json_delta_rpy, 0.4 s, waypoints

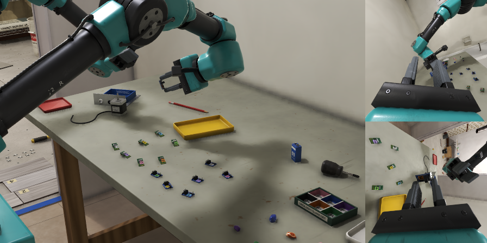R 671 67 188, -46 79 -41, -9 42 91, 25. L 649 207 263, 15 -91 39, -74 -36 -57, 36. Camera -104 -1167 660, 51 77 -38, 82 -57 -4

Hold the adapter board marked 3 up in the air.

{"right": {"position": {"x": 14.4, "y": 20.5, "z": 32.8}, "rotation": {"roll": -4.4, "pitch": 16.3, "yaw": -19.9}, "grip": 0.23}, "left": {"position": {"x": 10.0, "y": -8.5, "z": 5.4}}}
